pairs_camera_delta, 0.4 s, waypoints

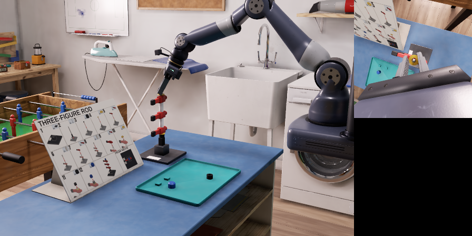R -69 -114 1870, -46 86 22, -3 -26 96, 26. Base. Camera 1407, 0 -97 -26

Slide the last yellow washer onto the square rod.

position x=+1 y=+5 z=+1 rotation rx=+0.0 ry=+0.0 rz=+0.0 grip=-7 | base forward=+0 left=+0 turn_left=+0.0
